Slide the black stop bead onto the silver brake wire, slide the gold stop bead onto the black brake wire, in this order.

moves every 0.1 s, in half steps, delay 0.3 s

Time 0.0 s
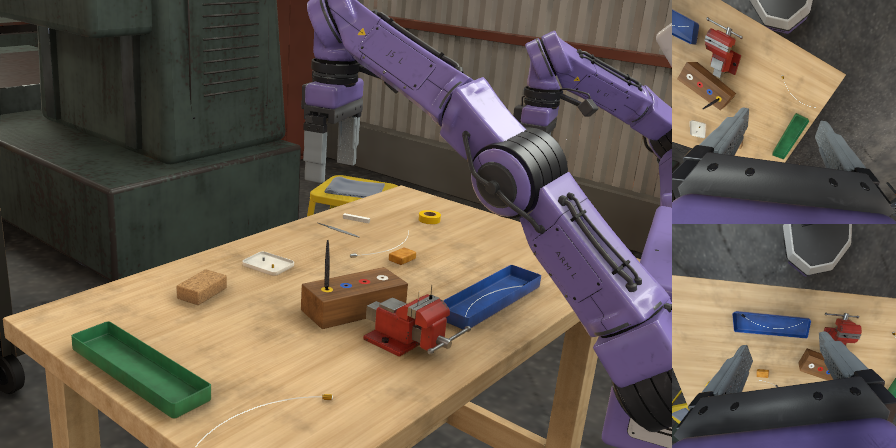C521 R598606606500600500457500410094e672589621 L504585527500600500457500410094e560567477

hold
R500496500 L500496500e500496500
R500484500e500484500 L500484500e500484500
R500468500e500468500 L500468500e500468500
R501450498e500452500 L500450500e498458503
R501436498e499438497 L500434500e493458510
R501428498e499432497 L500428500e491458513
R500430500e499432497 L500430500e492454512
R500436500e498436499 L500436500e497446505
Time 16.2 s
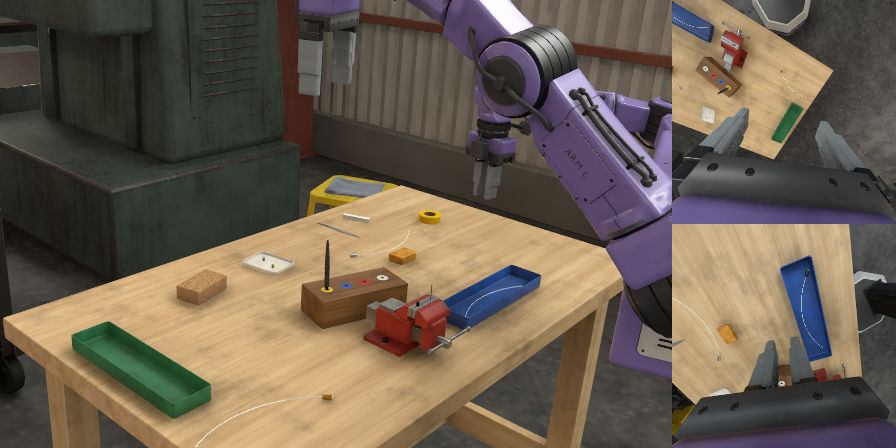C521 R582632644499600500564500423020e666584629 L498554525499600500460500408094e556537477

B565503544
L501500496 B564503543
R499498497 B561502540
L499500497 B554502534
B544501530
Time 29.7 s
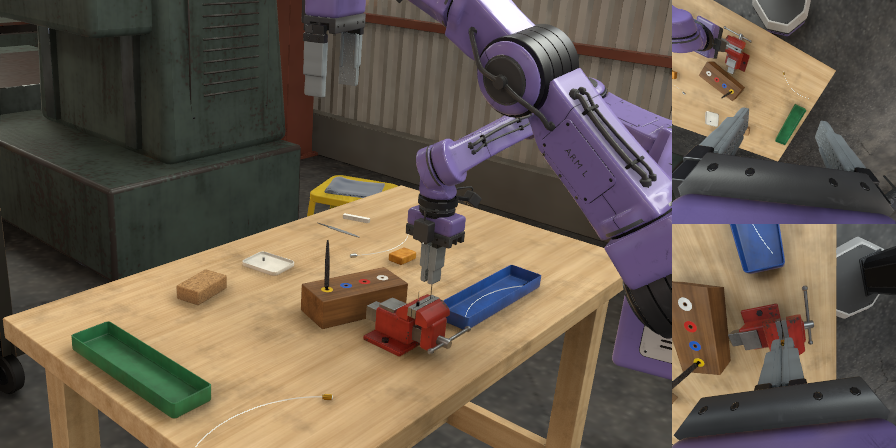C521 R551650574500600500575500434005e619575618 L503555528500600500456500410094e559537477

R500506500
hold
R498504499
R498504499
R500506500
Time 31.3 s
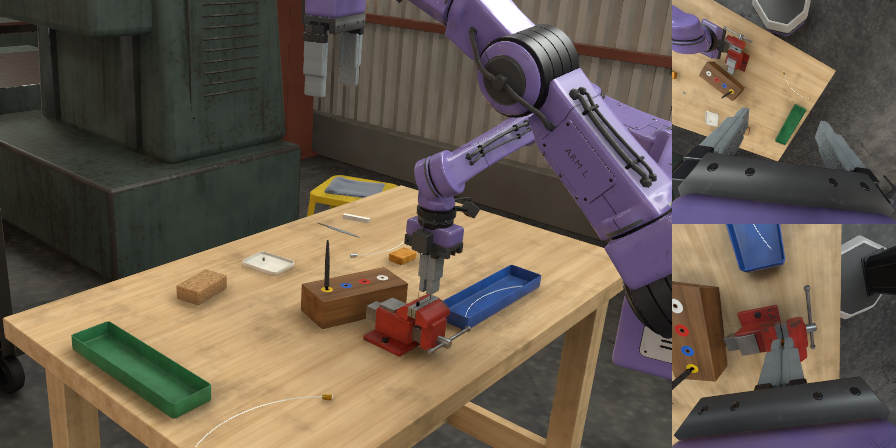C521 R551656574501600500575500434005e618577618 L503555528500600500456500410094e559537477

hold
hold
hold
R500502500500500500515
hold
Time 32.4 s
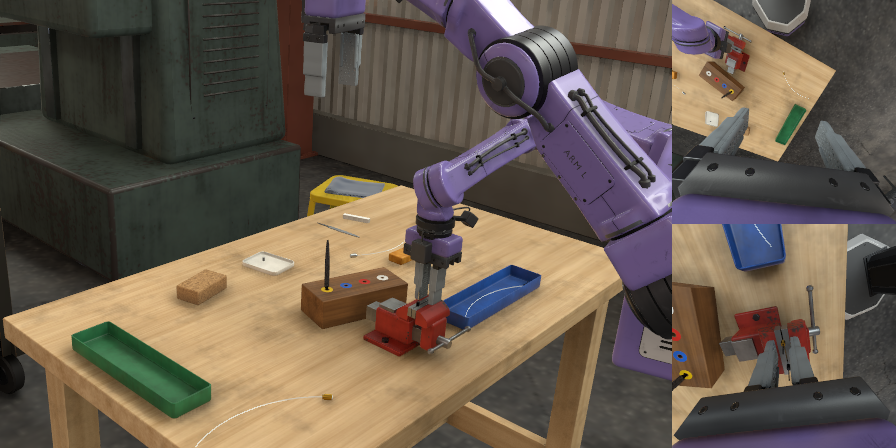C521 R551660574500600500575500433020e618580618 L503555528500600500456500410094e559537478

R501442498500500500519
R501434498e511474502
R500428500500500500534
R500418500
R500410500500500500518
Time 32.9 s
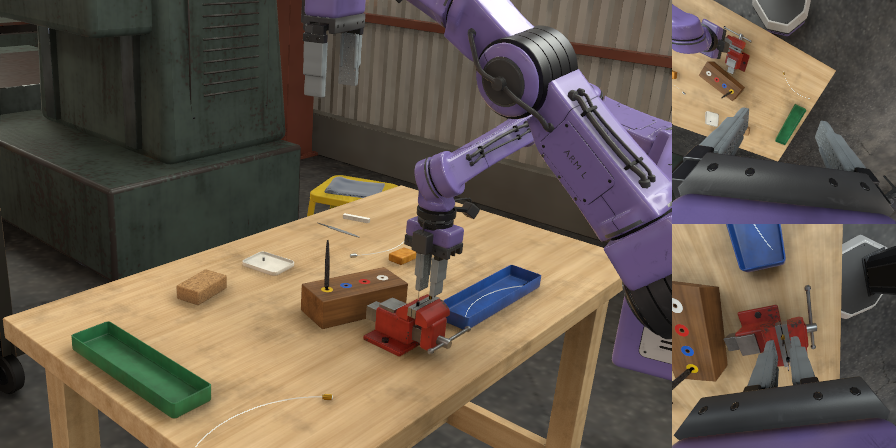C521 R551654574500600500575500434035e619577618 L503555528500600500456500410094e559537478

R501412498
R501424498500500500506
R501444498e508476496
R500460500e504488498
R500474500
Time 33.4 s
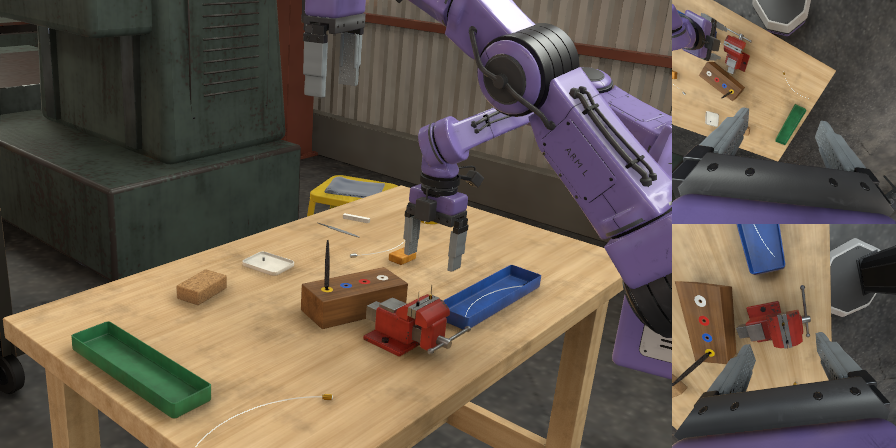C521 R551638574500600500575500433086e621569618 L503555528500600500456500410094e559536477

R500484500
R500492500
R500496500
hold
hold
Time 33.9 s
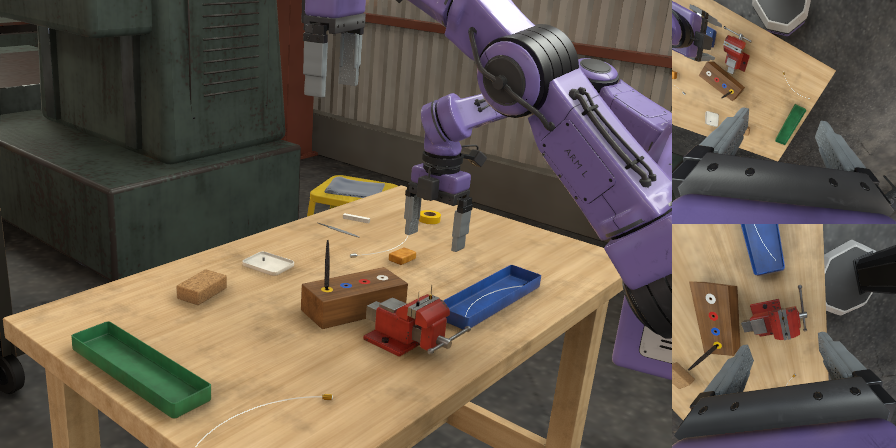C521 R551630574500600500575500433092e622566618 L503555528500600500456500410094e559537477

hold
hold
hold
hold
hold
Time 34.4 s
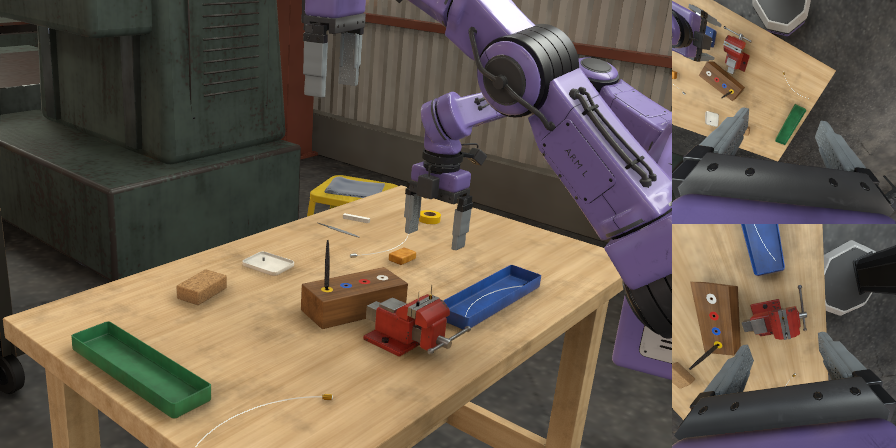C521 R551630574500600500575500433092e622566618 L503555528500600500456500410094e559537477

hold
hold
hold
hold
hold
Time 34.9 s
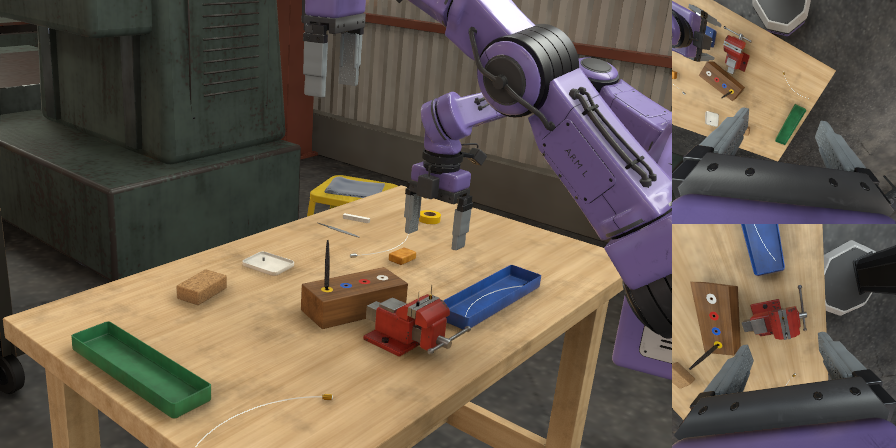C521 R551630574500600500575500433092e622566618 L503555528500600500456500410094e559537477

done
